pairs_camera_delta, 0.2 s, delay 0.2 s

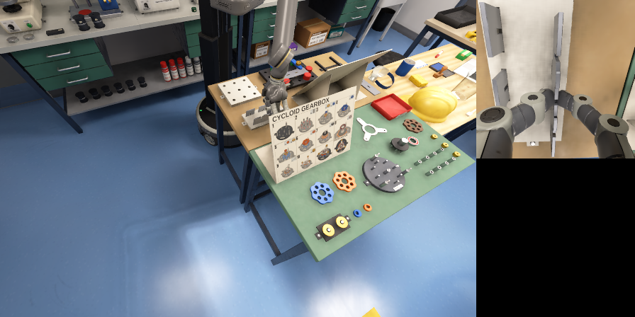R 163 -228 995, -1 59 81, 44 73 -53, 0, tips 0 -12 176, 30 122 159, 0 9 178, -30 122 160. Base. Camera 1588, 4 -54 -84

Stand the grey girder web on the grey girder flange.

position x=+1 y=-6 z=-10 thumb thumb_x=+0 thumb_y=+21 thumb_z=-10 index index_x=+0 index_y=-14 index_z=+11 middle middle_x=+0 middle_y=-30 middle_z=-18 ring ring_x=+0 ring_y=-13 ring_z=+10 | base forward=+0 left=+0 turn_left=+0.0
